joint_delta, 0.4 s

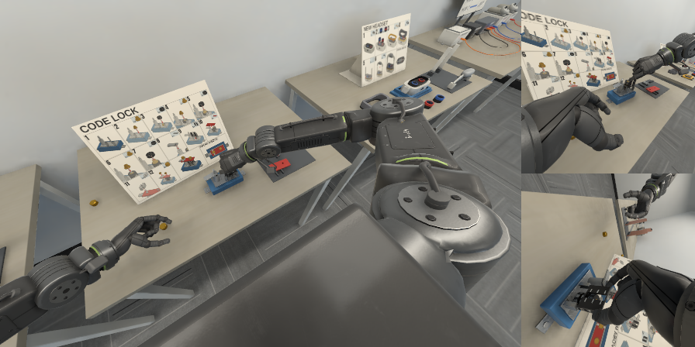R joints 67 59 -93 115 58 -26 -36, 493 -138 106, 57 0 -82, 0 100 0, 28, tips 12 11 105, 13 64 106, 6 38 53, -9 36 47, -18 35 43. L joints 75 69 -115 125 72 -4 52, 374 103 123, -26 -72 -64, -94 34 0, 25, tips 13 -14 104, 13 -66 106, 5 -36 62, -9 -34 56, -18 -33 50. Torso joints 760. Base. Camera 114 -37 619, 48 -29 -83, -52 -86 0

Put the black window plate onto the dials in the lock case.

R499499498497503503496485t501516498i502484497m500500500r500500500l500500500 L500500500500500500500501t500500500m500500500r500500499l500500500 B500500500
